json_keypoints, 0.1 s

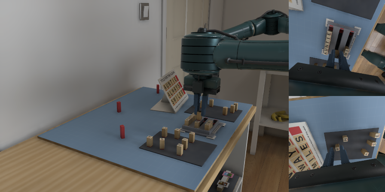R 512 -190 871, 0 0 -100, -99 -14 0, 19. L 446 22 878, 0 0 -100, -100 -1 0, 13. Base. Camera 152 860 1222, 50 -81 -31, -85 -52 -1
{"right": {"points": [511.6, -190.5, 990.8, 531.1, -187.5, 870.8, 492.6, -192.9, 870.7]}, "left": {"points": [445.7, 21.8, 998.1, 429.6, 21.6, 878.1, 462.4, 22.0, 878.2]}, "base": [0.0, 0.0, 0.000]}

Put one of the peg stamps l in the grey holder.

{"right": {"points": [511.7, -190.5, 990.7, 531.2, -187.6, 870.7, 492.7, -193.0, 870.7]}, "left": {"points": [445.8, 21.8, 982.8, 436.2, 21.6, 862.8, 456.2, 21.9, 862.8]}, "base": [0.0, -0.1, 0.000]}
